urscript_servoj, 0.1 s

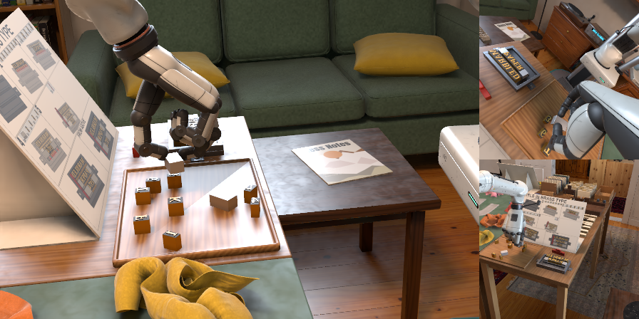R joints -9 41 72 -41 112 132, 644 53 59, 20 7 -98, -92 -34 -21, 5, tips 25 47 155, 25 85 156, 9 61 93, -14 57 83, -30 58 75. Torso joints 431. Camera 503 997 474, 4 -91 -40, -100 -2 -5
servoj([-0.1501, 0.7099, 1.2513, -0.7233, 1.9618, 2.3124])
rq_move(245)
set_thumb([0.025, 0.047, 0.155])
set_index([0.025, 0.085, 0.156])
set_middle([0.009, 0.061, 0.093])
set_ring([-0.014, 0.057, 0.083])
set_little([-0.030, 0.058, 0.075])
set_torso([0.431])

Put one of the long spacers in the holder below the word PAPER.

servoj([-0.0790, 0.6453, 1.3424, -0.6825, 1.8681, 2.3377])
rq_move(255)
set_thumb([0.025, 0.054, 0.152])
set_index([0.026, 0.078, 0.154])
set_middle([0.009, 0.062, 0.090])
set_ring([-0.015, 0.058, 0.080])
set_little([-0.030, 0.059, 0.072])
